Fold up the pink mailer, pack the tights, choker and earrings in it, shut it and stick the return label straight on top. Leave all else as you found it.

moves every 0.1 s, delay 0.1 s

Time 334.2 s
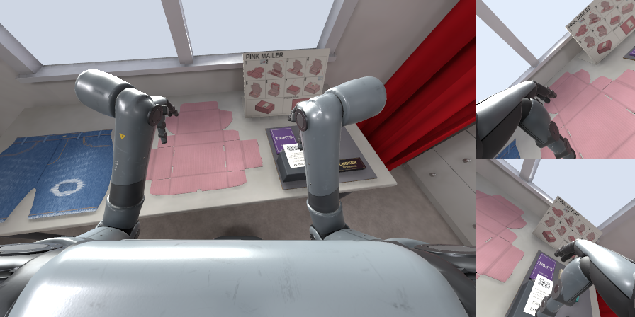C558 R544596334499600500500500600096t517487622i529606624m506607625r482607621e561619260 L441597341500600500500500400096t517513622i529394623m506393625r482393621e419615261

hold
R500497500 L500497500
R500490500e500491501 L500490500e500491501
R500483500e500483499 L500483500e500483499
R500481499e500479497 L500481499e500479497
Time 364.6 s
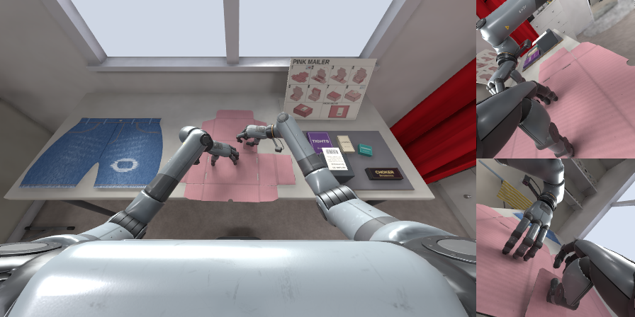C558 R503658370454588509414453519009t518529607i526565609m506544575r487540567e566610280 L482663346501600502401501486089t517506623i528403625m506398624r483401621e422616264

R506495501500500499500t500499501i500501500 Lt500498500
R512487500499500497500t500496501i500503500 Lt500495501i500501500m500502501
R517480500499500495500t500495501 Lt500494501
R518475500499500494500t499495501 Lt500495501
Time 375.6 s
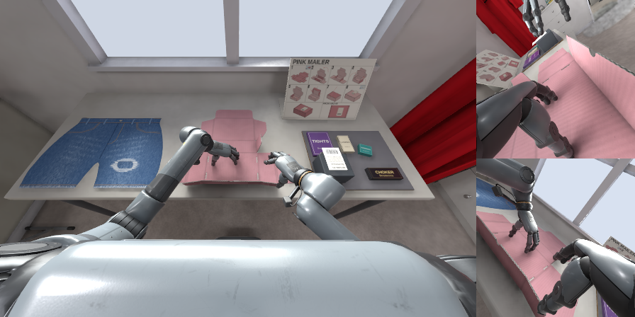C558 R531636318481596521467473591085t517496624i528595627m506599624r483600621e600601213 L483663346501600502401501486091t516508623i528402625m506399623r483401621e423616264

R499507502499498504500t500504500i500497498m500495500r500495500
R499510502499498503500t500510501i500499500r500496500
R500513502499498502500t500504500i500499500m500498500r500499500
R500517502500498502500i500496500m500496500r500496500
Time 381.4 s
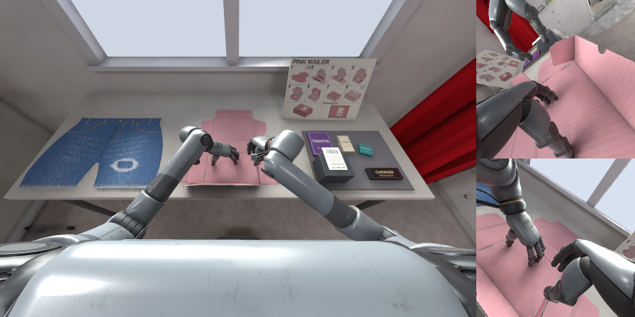C558 R514635336484598493473502596041t517518623i526576625m506576625r485576621e590612253 L483663346501600502401501486091t516508623i528402625m506399623r483401621e423616264

R541494494511485497500
R548503491513483496500i500501500
R544506491512484496500
R535505494510487497500e530464472
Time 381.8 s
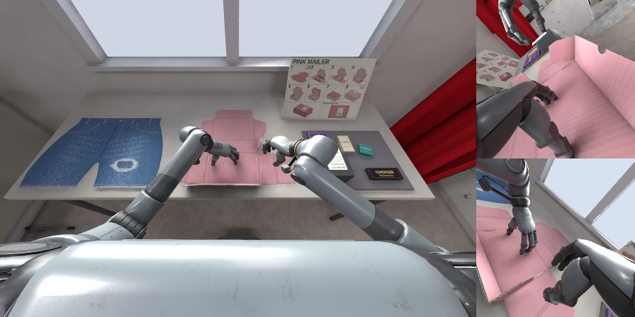C558 R532633333489599508453487587046t517516623i526578625m506578625r485578621e605602242 L482663346501600502401501486091t516508623i528402625m506399623r483401621e422616264

R519504498505493498500
R506503501501498499500
hold
hold
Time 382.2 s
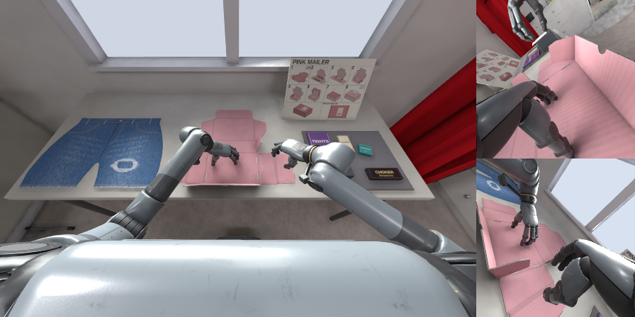C558 R540634331490598515444482581046t517516623i526578625m506579625r485578621e613592234 L482663346501600502401501486091t516508623i528402625m506399623r483401621e423616264

R499501502
Rt500497501i500504501m500496498r500499500
Rt500488502i501513502m500480488r501486494
Rt500479500i502520500m500472473r502467476
Rt501477498i502519499m500472460r502465458
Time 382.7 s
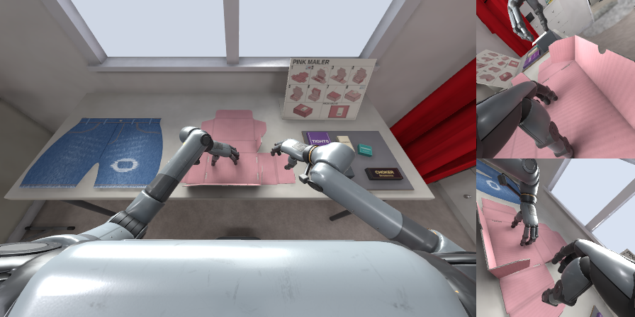C558 R540634331490598514445483581052t516508625i527587626m506565617r485569617e613592234 L483663346501600502401501486091t516508623i528402625m506399623r483401621e423616264

Rt500483497i501514497m500486465r501479456
Rt500491498m500495479r500494471
Rm500499492r500499490
Rr500500496
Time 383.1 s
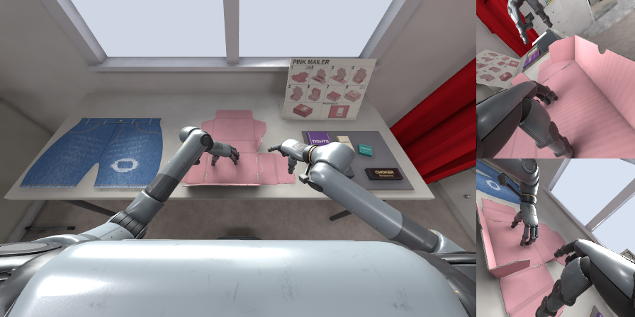C558 R540634331490598514445483581070t517488622i529604624m506544577r487540569e613592234 L483663346501600502401501486091t516508623i528402625m506399623r483401621e423616264

R500502503500499500500t500501501i500499501m500500499
R502504504500497500500
R504507505499495500500t500502501i499496502
R506509507499493499500t500504501
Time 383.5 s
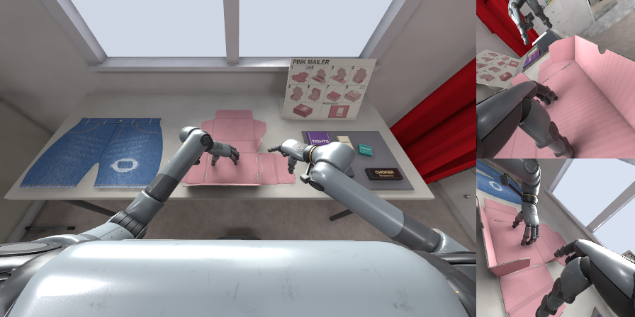C558 R541635332489598514442482580070t517488622i529604624m506544575r487540567e614591235 L483663346501600502401501486091t516508623i528402625m506399623r483401621e423616264

R508510507499491499500t500505501i500499500
R508510508499491500500t500502501i500498500
R508510508500491500500t500508502i499492502m500500498r500500499
R508511508500491499500t500501500i500497500m500500499
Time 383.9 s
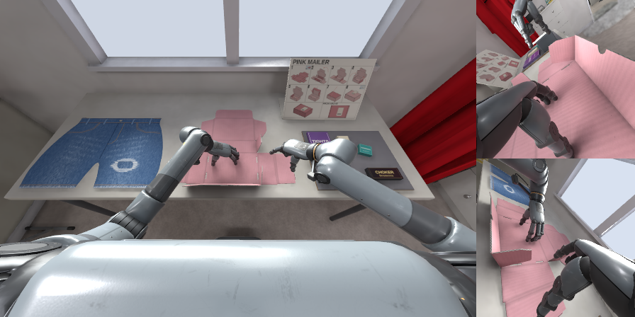C558 R544639334488599512432483572063t517492623i528600625m506544575r487540567e618585240 L483663346501600502401501486091t516508623i528402625m506399623r483401621e423616264

R508510508499491499500t500502500i500497500m500499500
R508510507499491500500m500500501
R508510507499492500500t500504500i500497499r500500501
R508511508499492499500t500507499
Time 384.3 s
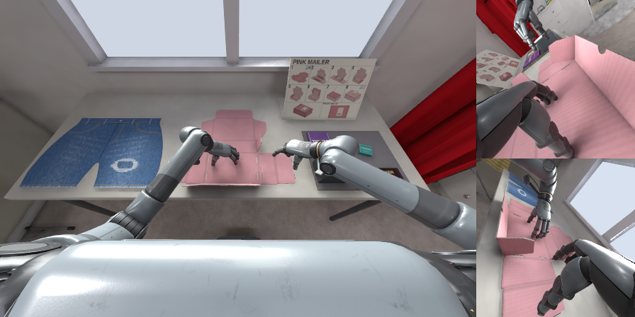C558 R548643336488599510423484561057t517496625i528595625m506544575r487540566e621578246 L483663346501600502401501486091t516508623i528402625m506399623r483401621e423616264

R508510508499491499500t500503499i500496500
R508510508499491499500t500503500i500494497
R508510508499491499500t500505496i500494496e499498512
R508511507499491500500t500505495i500495493e498500512
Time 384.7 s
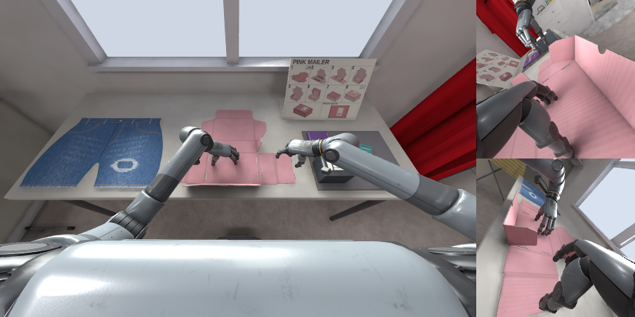C558 R551647339488599508415486551048t517502624i527588623m506544575r487540567e621576251 L483663346501600502401501486091t516508623i528402625m506399623r483401621e423616264

R508511507500491500500t500505493i500496493e497502510
R508511508500491499500t500504493i500496494
R508511508499491499500t500505498i500497500r500500499
R507512507499491499500t500512499i499489498m500500498r500500498
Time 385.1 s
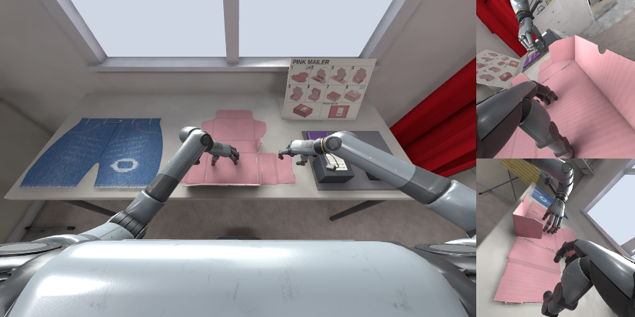C558 R555652341488599506409486538037t517509615i527582615m506544575r487540567e619577256 L482663346501600502401501486091t516508623i528402625m506399623r483401621e423616264

R507514507499492499500t500504494i500496493m500499500r500501500
R506520506499493500500i500499493m500500501r500500501
R505524506499494500500t500498494i500503496m500500501r500500501
R503523504t500501500i500498499m500500499r500500499
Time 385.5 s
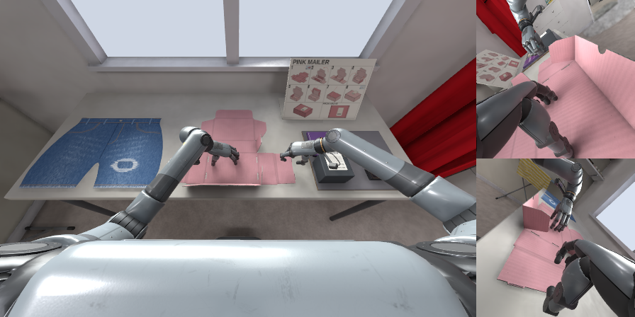C558 R558659343487599503405487527029t517515610i527577609m506544575r487540567e616582260 L483663346501600502401501486091t516508623i528402625m506399623r483401621e423616264

R501519502500499499500t500507500i499492498m500500497r500500497
R500511502t500500499i500501500m500500501r500500501
Rm500500501r500500501
hold
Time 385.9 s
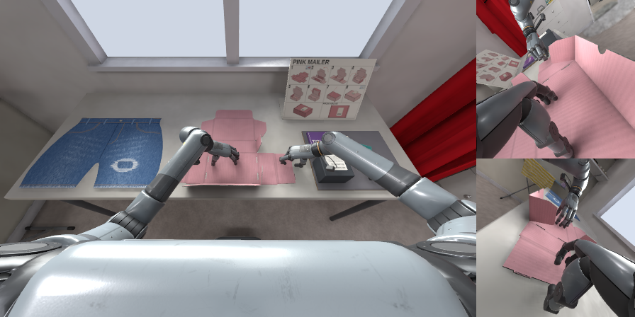C558 R558665344488599503404487525025t517517609i527575609m506544574r487540566e613586262 L483663346501600502401501486091t516508623i528402625m506399623r483401621e423616264

Rt500499499i500501500
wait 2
R500503502
R500505502
R499507501
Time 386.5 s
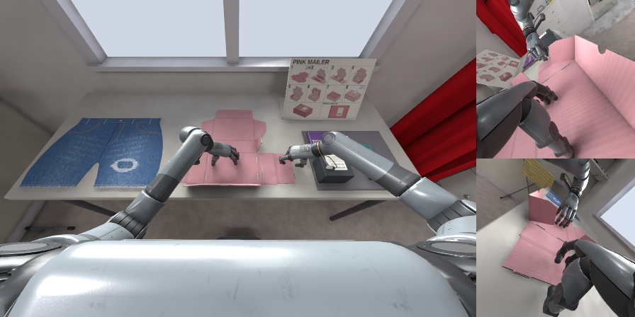C558 R558665344488599503404487525029t517515608i527577609m506544575r487540567e613586262 L483663346501600502401501486091t516508623i528402625m506399623r483401621e423616264

R499507501
R500507502
R500507502
R499501501
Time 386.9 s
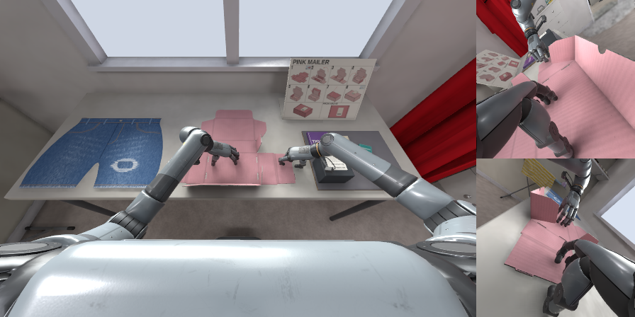C558 R558667344488599503404487525028t518516608i527577609m506544575r487540567e612587262 L483663346501600502401501486091t516508623i528402625m506399623r483401621e423616264

R499501501
hold
hold
R500501502
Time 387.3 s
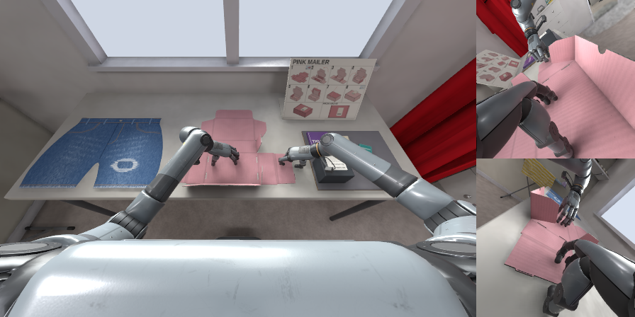C558 R558667343488599503404488525029t518516608i527577609m506544575r487540567e613587262 L483663346501600502401501486091t516508623i528402625m506399623r483401621e423616264

hold
R499502502
R497502502
R494502502
R493502502
R494502502
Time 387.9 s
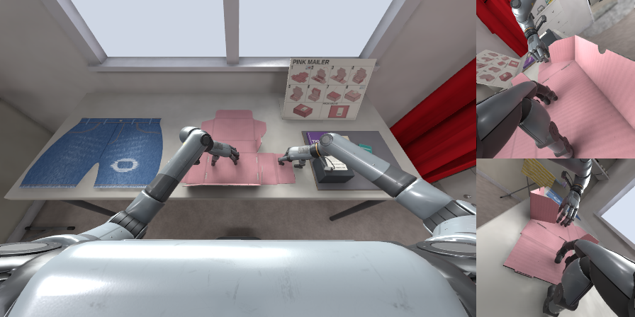C558 R557667344488599503404488525029t517515608i527577609m506544575r487540567e612587262 L482663346501600502401501486091t516508623i528402625m506399623r483401621e423616264

R494502502t500499500
R493502502
R500501502
R501502502t500501500
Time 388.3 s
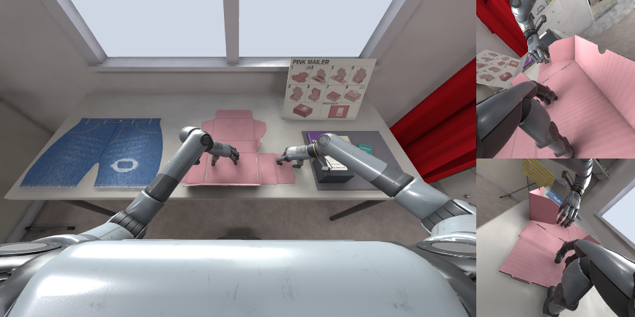C558 R555667344488599503404488525030t517514608i527577609m506544575r487540567e612588263 L482663346501600502401501486091t516508623i528402625m506399623r483401621e422616264

hold
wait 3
R499502502
R495503501
R491503501
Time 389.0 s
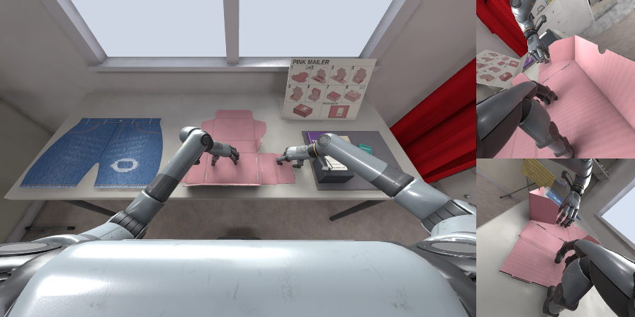C558 R555667344488599503404488525029t517515608i527577609m506544575r487540567e612588263 L483663346501600502401501486091t516508623i528402625m506399623r483401621e423616264

R491503501
R492503501
R493501501t501503499
R493498501500500502500
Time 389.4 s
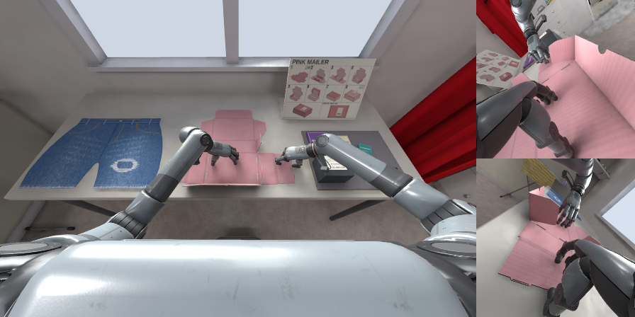C558 R554667344489599503404489525031t516513609i527577609m506544575r487540567e611588263 L482663346501600502401501486091t516508623i528402625m506399623r483401621e422616264

R493493501500500503500t502504499 L496516498
R492489501500501503500t502503500
R491486501500501503500t502505499i500497499
R490484501500500503500t502509498i500493498m500500497r500500497
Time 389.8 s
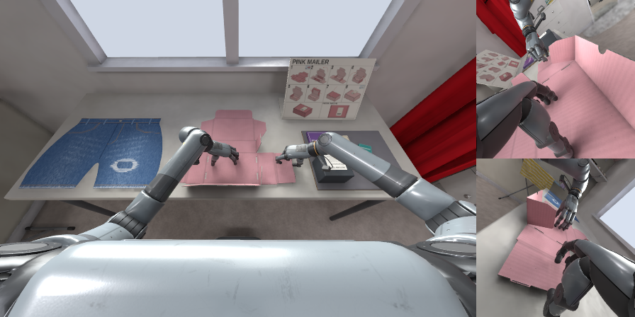C558 R553663343486599504404486525032t516512610i527577609m506544575r487540567e612587262 L482663346501600502401501486091t516508623i528402625m506400623r483401621e422616264

R489485501500500504500t502514497i499491497
R488486501500500504500t502513497i500494498m500500497r500500497
R487487501500500504500t502514497i500496499m500500497r500500497
R485488501500500504500t502511499i500500501m500500497r500500497
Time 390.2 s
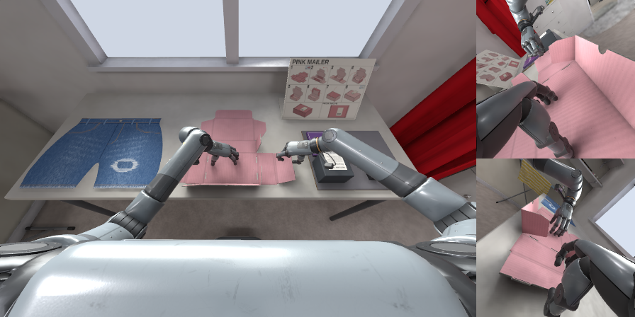C558 R551656343483598505405482525026t516514609i526568606m506544571r487540563e614585261 L482663346501600502401501486091t516508623i528402625m506400623r483401621e422616264

R485490501t502510499i500499501m500500497r500500497
R485492501t502507500i500501501m500500497r500500497
R485494501t502507499i500499499m500500497
R487497501t501504500i500501500m500500497r500501497
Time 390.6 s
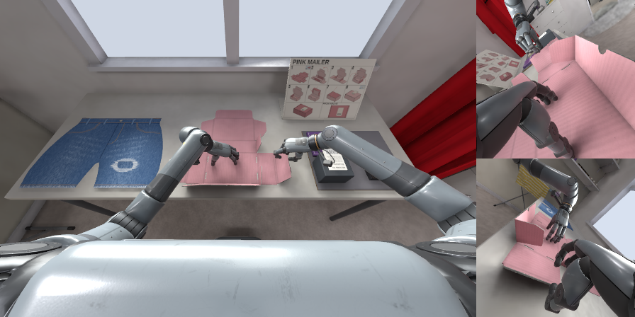C558 R547651343480598505405480525019t517521608i526568607m506544567r487540559e615583260 L482663346501600502401501486091t516508623i528402625m506399623r483401621e422616264

R490500501t501504500i500499500m500500497
R493502500t501502501i500501501m500500497r500501498
R497504500t501502500i500496500m500501498r500502499
R500506500t501502500i500498501m500501501r500501501 L497516498
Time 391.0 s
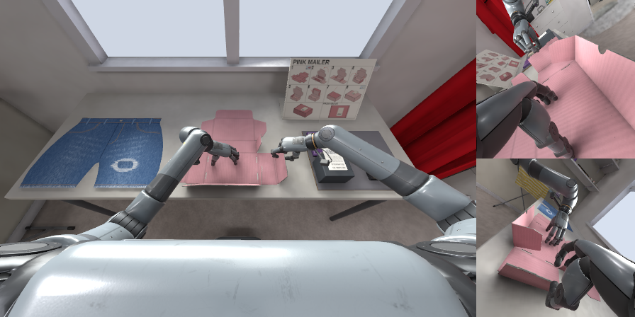C558 R544650343480598505405479525016t517524607i526568607m506544564r487542557e615583261 L482663346501600502401501486091t516508623i528402625m506399623r483401621e422616264

R501506500m500500504r500500503
R501505500t501503500i500498501m500499505r500499504
R501503501t501504500i500497500r500499503
Rt500505499i500496499
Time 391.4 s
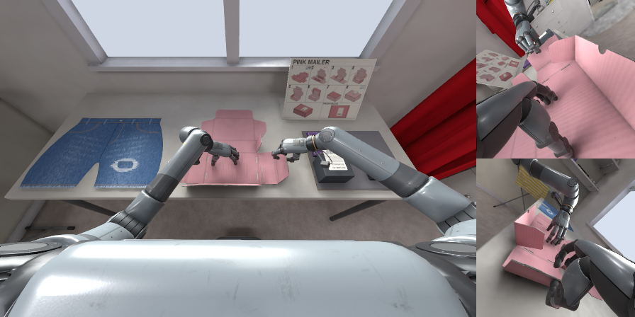C558 R545651342480598505405479525012t518525607i526565608m506544568r487542560e615584260 L482663346501600502401501486091t516508623i528402625m506399623r483401621e423616264

Rt500506499i500496499
Rt500506499i499496499m500501499r500500499
Rt501506499i500496499
Rt501506499i500496499m500500498
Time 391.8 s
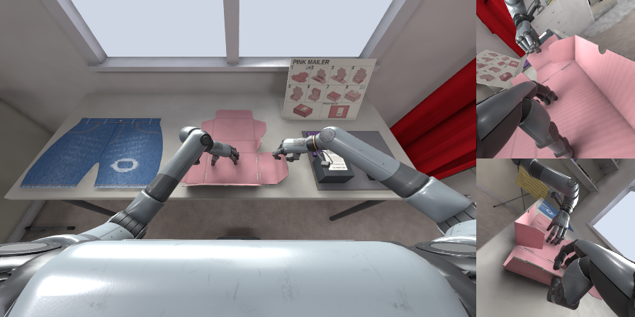C558 R545651342480598505405479525005t518531606i525560607m506544568r487541560e615584260 L482663346501600502401501486091t516508623i528402625m506399623r483401621e423616264

Rt501506498i500496499m500500499
Rt500506498i499496499m500500499r500500499
Rt500506498i499495499m500500499r500501499
Rt500506499i499495499r500501499
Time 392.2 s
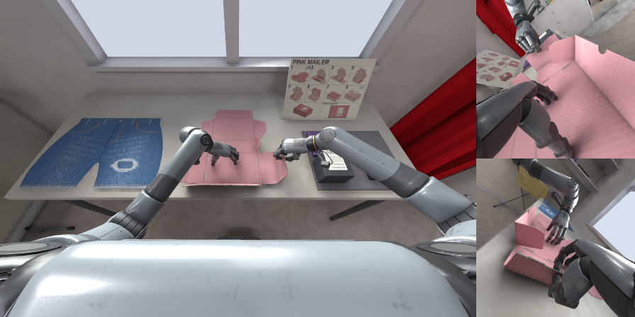C558 R545651342480598505405479525000t518536605i525555606m506544566r487541559e615584260 L482663346501600502401501486091t516508623i528402625m506399623r483401621e423616264

Rt501506499i500495499m500500499r500501499
Rt501507498m500501498r500500499
Rt501508497i500494497r500500498
hold
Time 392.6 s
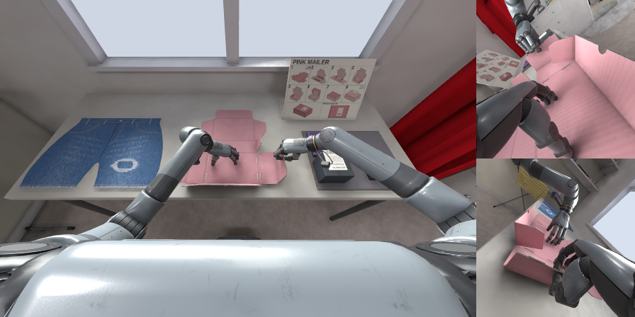C558 R545651342479598505405479525000t518538605i525553607m506545565r487542558e615584260 L482663346501600502401501486091t516508623i528402625m506399623r483401621e423616264

R499502503t501509497i499492496m500500499
hold
R499501503t501509496
R497496503500500498500t501510496i499491495
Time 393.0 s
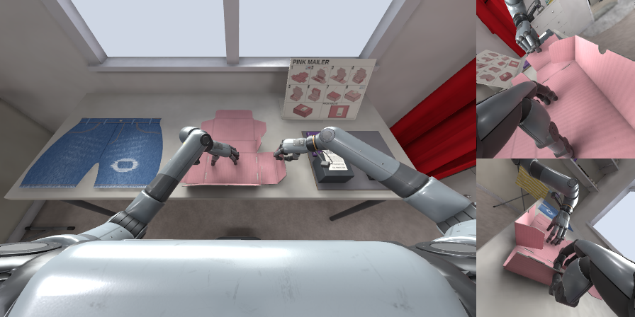C558 R545651342479598505405479525000t518538606i524553607m506545563r486542557e615584260 L482663346501600502401501486091t516508623i528402625m506399623r483401621e423616264

R494489503499500497500
R489482503498500495500
R486479503498499494500e503486512
R483479503498498492500
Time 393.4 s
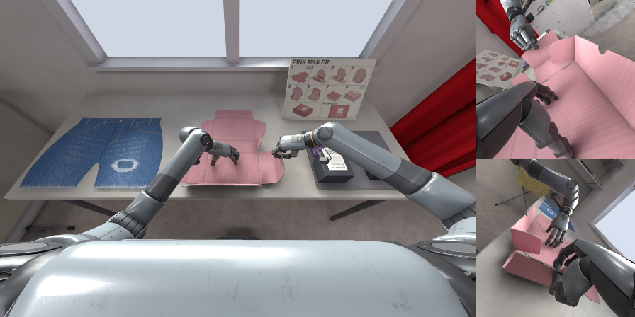C558 R542645342485599504404484525000t518539607i524553608m506545563r486542557e616581262 L482663346501600502401501486091t516508623i528402625m506400623r483401621e422616264

R480481503498497491500
R477483503498496491500t501511495i499490494
R475486503497495491500
R474488503497495491500
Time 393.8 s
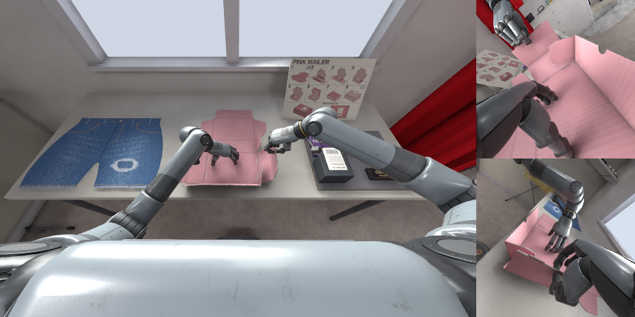C558 R534637342498600501402498520000t518539607i524553608m506545563r486542557e614578270 L482663346501600502401501486091t516508623i528402625m506399623r483401621e423616264

R473490503498495491500
R472493503499496491500
R471496503499496492500
R471499503498497493500
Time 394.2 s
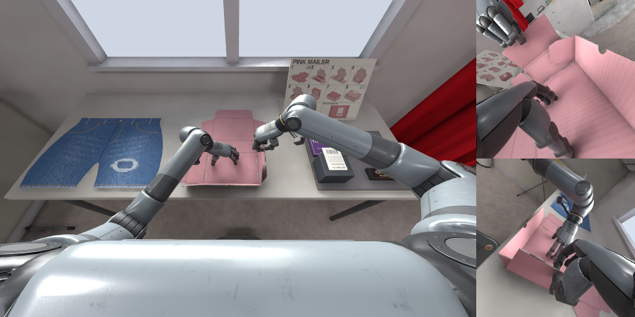C558 R522633342512599499402512513000t518539607i524553609m506545563r486542557e607579281 L482663346501600502401501486091t516508623i528402625m506399623r483401621e423616264

R471501503498497493500
R473502503499497494500
R477502503499498496500t502511494i499489492
R485501503500499498500
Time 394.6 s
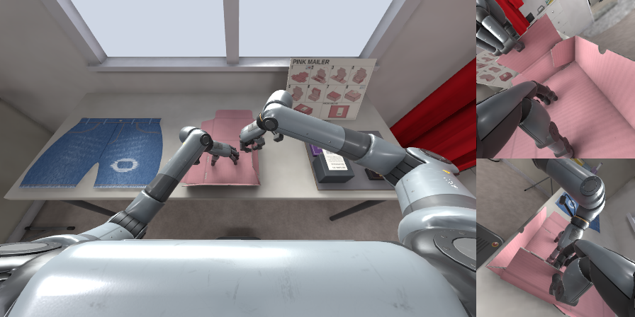C558 R511634342523597498403523509000t517538608i524553610m506545563r486542557e597580291 L482663346501600502401501486091t516508623i528402625m506400623r483401621e422616264

R492499503
hold
hold
hold
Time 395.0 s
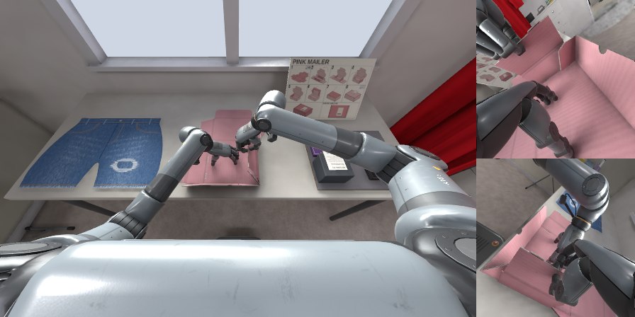C558 R509634342525597498403525509000t518538608i524553610m506545563r486542557e594581293 L482663346501600502401501486091t516509623i528402625m506400623r483401621e422616264

R502497502499500502500t501506497i500494496 L497508497
R506496502500500504500t501500500i500499500 L497502497
R511496502500500505500t500499500i500501500 L498502498
R515497501500501505500 L499502498
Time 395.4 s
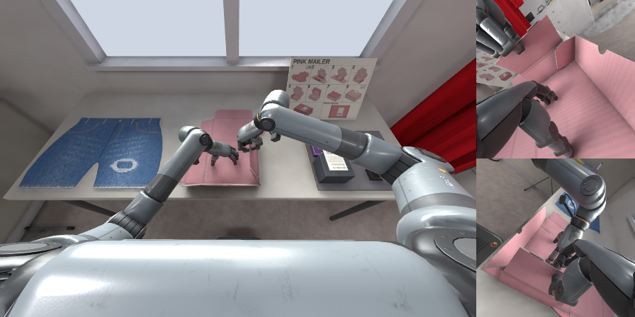C558 R511633342521598498403521509000t518537609i524554610m506545563r486542557e596581290 L482662345501600501401501486090t516506624i528402625m506399624r483401621e422616262

R518499500500502506500t499500499i500501499
R519501500501502506500 Lt500498500
R521502500501503506500t500494500i501506500m500500501r500500501
R521501500500503506500t500496500i500503500m500499504r500499503
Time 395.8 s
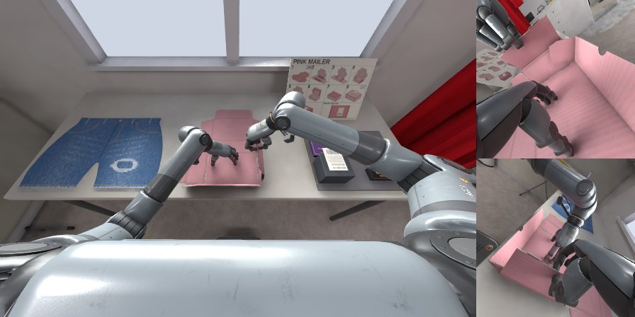C558 R518633342512599499401512512000t518536608i525555609m506545563r486542557e603580285 L482662345501600501401501486088t516505624i528402625m506399624r483401621e422616263

R518498500500502505500t500491500i501507500m500499507r500499505
R514494500500501504500t500497499i500502499m500499507r500498506
R510489500500501502500t500494499i501506499m500500506r500499505 L499496498
R508485500t500498500i500503500m500500504r500499504 L498487498
